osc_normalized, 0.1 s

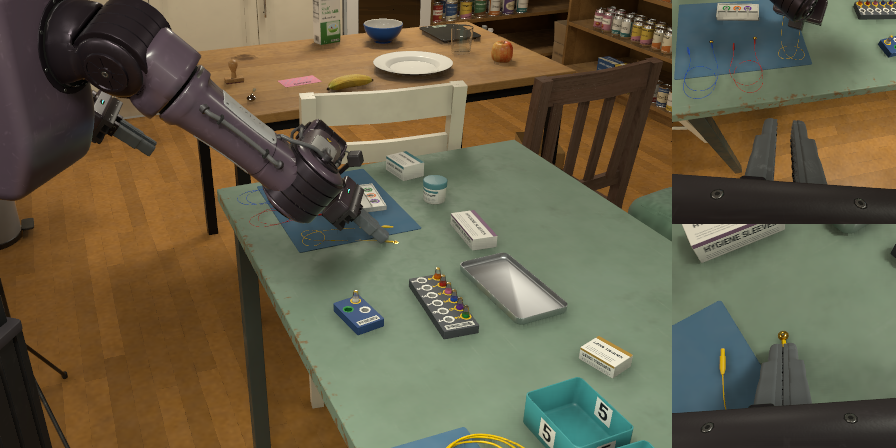R 485 -464 15, 9 -73 -68, -99 -13 0, 0. L 368 -57 204, 29 -72 -64, -93 -37 0, 12. Camera -760 -753 731, 84 26 -48, 28 -96 -2

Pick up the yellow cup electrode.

[0.000, 0.000, 0.000, 0.000, 0.000, 0.000, 1.00, 0.000, 0.000, 0.000, 0.000, 0.000, 0.000, 0.79]
